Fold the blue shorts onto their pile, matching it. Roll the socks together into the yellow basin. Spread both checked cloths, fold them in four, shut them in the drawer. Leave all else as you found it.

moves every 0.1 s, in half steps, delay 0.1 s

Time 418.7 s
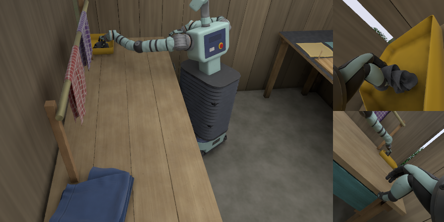C541 R523757788458591495410458489040t513513604i518566605m504566605e630726823 L373760760471594519578534448004t496472602i517460604m506450607e459727691

hold
L505504498
L505510498
L504514497
L505512496
L504506497
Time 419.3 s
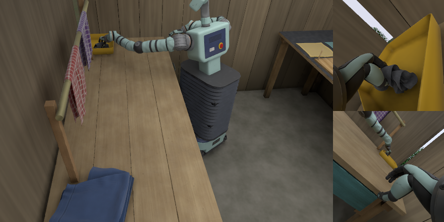C541 R523757788458591495410458489040t513513604i518566605m504566605e630726823 L373762760471594519578534448004t496472602i517460604m506450607e460729690

L504502497
L503500499498500499500
hold
L503498499500500500500
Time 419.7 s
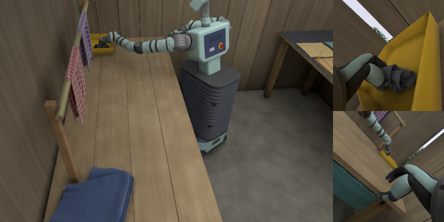C541 R523757788458591495410458489040t513513604i518566605m504566605e630726823 L373763759472594519578534448004t496472602i517460604m506450607e460729691

hold
hold
Lt520463483i498521488m498519491
Lt518475492i499509495m498509495
Lt516502502i500485502m497490499
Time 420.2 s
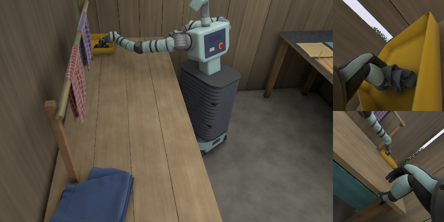C541 R523757788458591495410458489040t513513604i518566605m504566605e630726823 L374763759472594519578534448005t496472602i517459605m506450607e460729691

Lt515522503i500472501m498479498
Lt516525502i500470499m498481498
Lt511523499i500475497m499482498
Lt504510499i500489498m500492499
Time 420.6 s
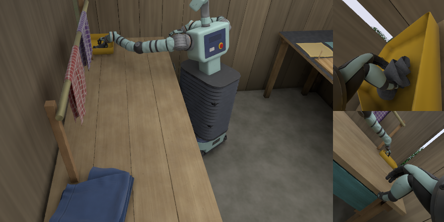C541 R523757788458591495410458489040t513513604i518566605m504566605e630726823 L374763759472594519578534448055t514495605i517427605m503428605e460729691

Lt499502500i500498500m500497500
Lt498498500i500502501
Li500502501m500501500
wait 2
L503496499
hold
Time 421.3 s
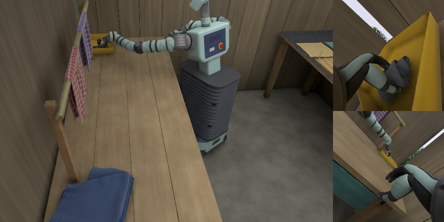C541 R523757788458591495410458489040t513513604i518566605m504566605e630726823 L374763760472594519578534448058t513496604i518425605m503425605e460729690

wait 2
L501498498
hold
L503496499
hold
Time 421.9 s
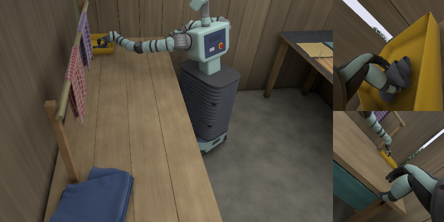C541 R523757788458591495410458489040t513513604i518566605m504566605e630726823 L374762760472594519578534448058t513496604i518425605m503425605e460729691

hold
hold
L502498496
hold
L503498499
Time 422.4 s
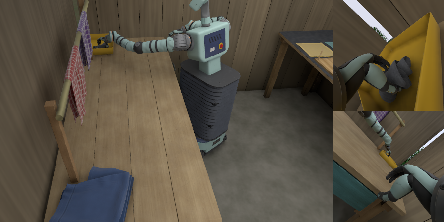C541 R523757788458591495410458489040t513513604i518566605m504566605e630726823 L374762759472594519578534448058t513496604i518425605m503425605e459729690

hold
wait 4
L504488497
L504476497
L506464497
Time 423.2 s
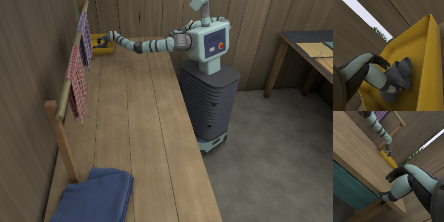C541 R523757788458591495410458489040t513513604i518566605m504566605e630726823 L374760759472594519578534448058t513496604i518425605m503425605e459728690

L507456495498500499500
L510454494497500496500
L513454493
L512454491497500496500
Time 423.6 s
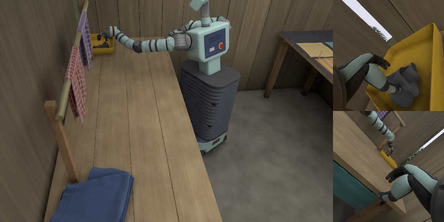C541 R523757788458591495410458489040t513513604i518566605m504566605e630726823 L376750758473595518579532448058t513496604i518425605m503425605e458725687

L515458490497500494500
L518458487495500493500
L521458487495500493500
L525460484495500493500
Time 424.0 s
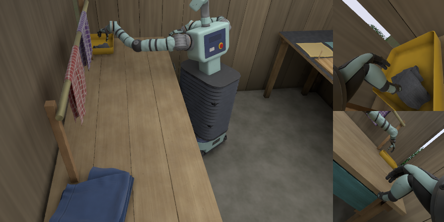C541 R523757788458591495410458489040t513513604i518566605m504566605e630726823 L379741756478596514580526447058t513496604i518425605m503425605e457721684

L527462485495500493500
L523470488497500494500e496482486
L517478489497500496500
L511488492
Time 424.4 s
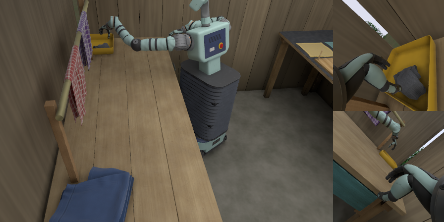C541 R523757788458591495410458489040t513513604i518566605m504566605e630726823 L384735753482598511582522446058t513496604i518425605m503425605e456718680

hold
hold
L513490505506502497500
L526480510514502496500
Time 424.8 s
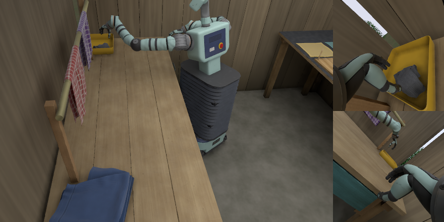C541 R523757788458591495410458489040t513513604i518566605m504566605e630726823 L385734753483598513582521446058t513496604i518425605m503425605e456718680

L541468516521500495500
L553460520527500492500
L558458523530500491500
L559458526530500491500
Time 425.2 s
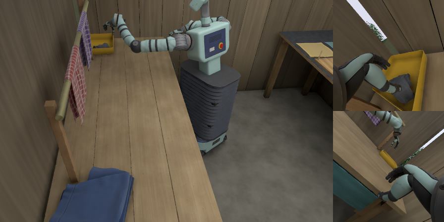C541 R523757788458591495410458489040t513513604i518566605m504566605e630726823 L396726758488594531583527451058t513496604i518425605m503425605e456719674

L557458525530500491500
L558458523530502491500
L558458523530502491500
L557460525530500491500
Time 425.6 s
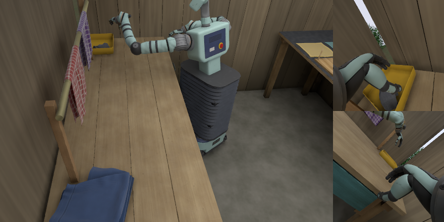C541 R523757788458591495410458489040t513513604i518566605m504566605e630726823 L408716764493585552584532457058t513496604i518425605m503425605e456721670

L559460526530500491500
L557460525529500493500
L557458525529502493500
L557460525530502491500
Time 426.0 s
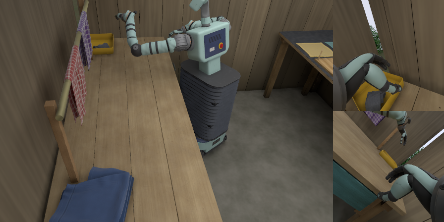C541 R523757788458591495410458489040t513513604i518566605m504566605e630726823 L421707771498572569586536465058t513496604i518425605m503425605e457724670

L559462526530500491500
L559460526529500493500
L559460526531500494500
L555462524529500493500
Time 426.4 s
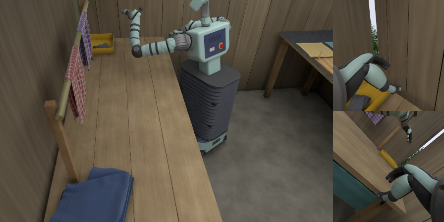C541 R523757788458591495410458489040t513513604i518566605m504566605e630726823 L434698777502555584588538473058t513496604i518425605m503425605e458729675

L544470520524502493500
L532478516518502496500
L518488508
L506496501503500499500
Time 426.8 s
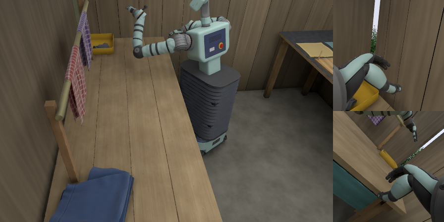C541 R523757788458591495410458489040t513513604i518566605m504566605e630726823 L441692781504543590590539478058t513496604i518425605m503425605e459733680

hold
hold
B500500502
B499501508
B498503518
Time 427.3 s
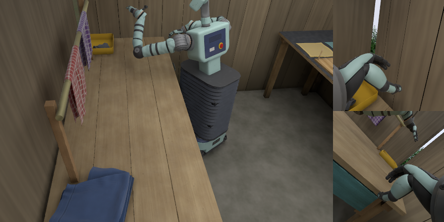C541 R523757788458591495410458489040t513513604i518566605m504566605e629726823 L441692780504543590590538478058t513496604i518425605m503425605e459733678

B498505528
B497506536
B496507544
B496508552
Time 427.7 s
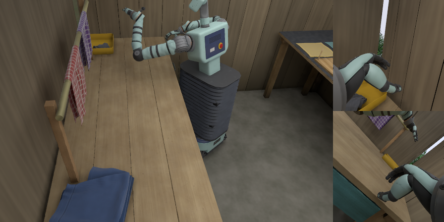C541 R513757778459591491412458480040t513513604i518566605m504566605e614726823 L432692763496543590591538486058t513496604i518425605m503425605e461733662

B495510560
B494511566
B494511571
B494512574
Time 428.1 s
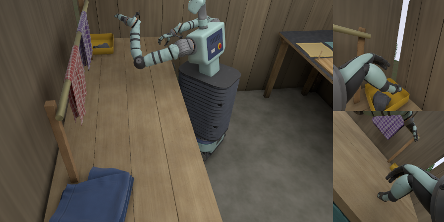C541 R497757757461591483417458464040t513513604i518566605m504566605e586726820 L420692727479543588592538504058t513496604i518425605m503425605e467733631

B493512577
B493513579
B493513581
B493513580
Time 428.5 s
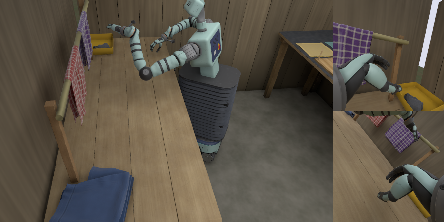C541 R482757727466591474428458445040t513513604i518566605m504566605e553726808 L414692679458543580589538526058t513496604i518425605m503425605e483733597

B493512578
B493512576
B493512572
B494511567
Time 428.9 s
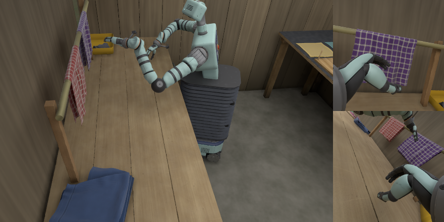C541 R475757694473591467443458430040t513513604i518566605m504566605e525726790 L421692632441543568580538546058t513496604i518425605m503425605e506733568

B495509561
B495508555
B496508547
L504498502 B497507539
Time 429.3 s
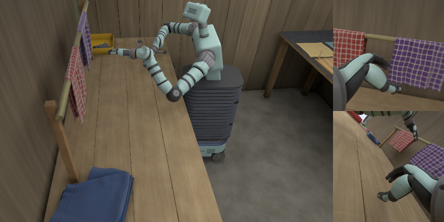C541 R475757668480591463456458421040t513513604i518566605m504566605e508726773 L433692597429543556571538560058t513496604i518425605m503425605e527733551

B498505530
B498503521
B499502512
hold
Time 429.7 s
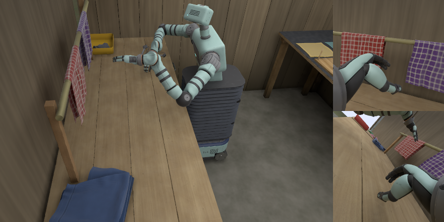C541 R476757656483591461463458417040t513513604i518566605m504566605e502726766 L440692582425543550566538565058t513496604i518425605m503425605e536733545

hold
hold
hold
hold
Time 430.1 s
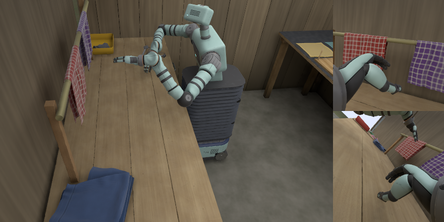C541 R477757656483591461463458417040t513513604i518566605m504566605e502726765 L440692582425543550565538565058t513496604i518425605m503425605e536733545

R497496505496506498500 Lt500497500i500501500m500502500
R490490510490510497500 L500500500t500494500i500507500m500505500
R485486515487516495500 L497500501503502499500i500504500
R480482519483522493500 L496500500t499494500i500504500m500505500
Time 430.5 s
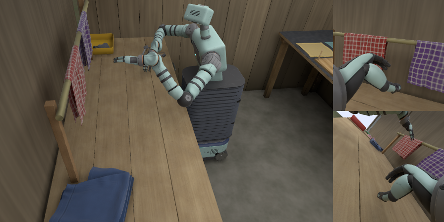C541 R474755658482589457456454423040t513513604i518566605m504566605e504728767 L440692582425543551566537565050t513492604i517430605m503429605e536733546

R475478520482524492500 L494500499503500499500t499495500i500505500m500505500
R472476521479524493500 L494500499504500500500t500496500i500503500m500501500
R472478521479524493500 L494500499504502502500t501484498i500510499m500505500
R471478520482524492500 L494502499502502501500t500497500i500503500m500501500
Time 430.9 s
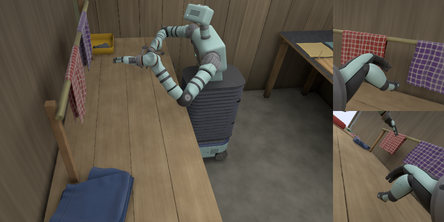C541 R468750662479583448440447440040t513513604i518566605m504566605e509733771 L438693581426541553566536566037t513484604i517435605m503433605e535733546

R469476519482524492500 L491502500503502499500t500503500i500499500m500501500
R468474521482526492500 L489500499
R465474522481526494500 L489500499503500499500
R465474522481524494500 L489502499504500500500
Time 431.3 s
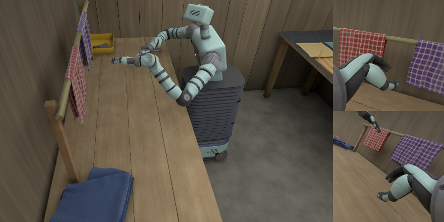C541 R460744666474576441428444460040t513513604i518566605m504566605e512738771 L435693581426541554567534566039t513486604i517434605m503434605e534733547

R463474521482524492500 L488502498
R463472521482524492500 L488502498503502499500
R462472520481524494500 L487502499503502499500
R462470520481524494500 L487502499502502501500
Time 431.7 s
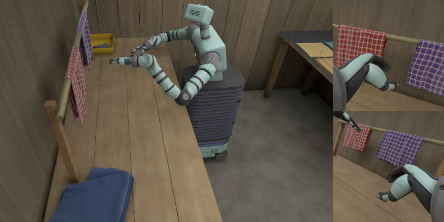C541 R451738671467569436419444482040t513513604i518566605m504566605e513743769 L432694581427540556568532566040t513487604i517434605m503434605e532733548

R460470519482524492500 L487502499504502502500
R459470521482526492500 L486502497
R458470522481526494500 L485502498503500499500
R456468521481524494500 L485502498503502499500
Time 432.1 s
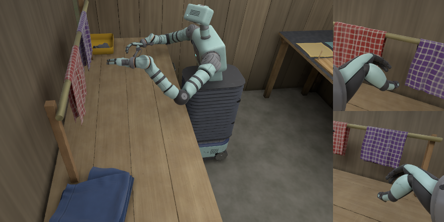C541 R442731675459562433414449506040t513513604i518566605m504566605e511747764 L428694580428538557569531566040t513487604i517434605m503434605e530732550

R456468521481524494500e482506474 L485500498503502499500
R457468520482524492500e481504473 L485502498504500500500
R456468521482522492500e480502471 L483502498504500500500
R454468521481520494500e481498473 L483500498503502499500
